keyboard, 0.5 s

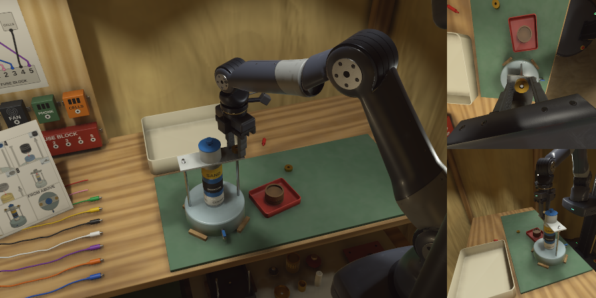R 0 706 850, 1 100 0, 60 0 -80, 37. Base. Camera 1761, -3 64 77, 100 5 0

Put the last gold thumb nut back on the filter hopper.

> d7 r19 w7 q5 z3
